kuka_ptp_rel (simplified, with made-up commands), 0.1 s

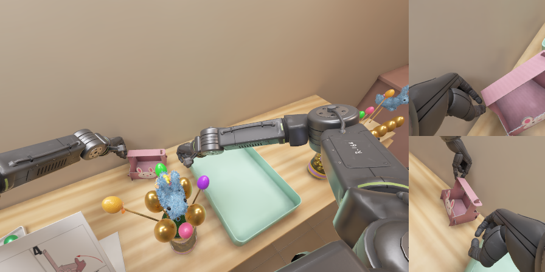R joints 75 44 -103 102 46 -38 64, 531 -102 107, -7 19 -98, 95 32 -1, 0, tips 15 31 91, 16 48 92, 5 36 62, -9 33 56, -18 33 50. L joints 84 25 -115 68 70 -29 50, 655 102 109, -3 -11 -99, -97 24 0, 0, tips 13 -31 104, 13 -48 105, 5 -37 63, -8 -33 55, -18 -33 50. Torso joints 758. Base. Head -21 46. Camera 130 -30 669, 65 -25 -72, -36 -93 0

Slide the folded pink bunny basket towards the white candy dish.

R: PTP_REL {A1 -1.32, A2 -0.94, A3 1.57, A4 -0.87, A5 -1.85, A6 -1.36, A7 4.13}
R: GRIP(0.3)
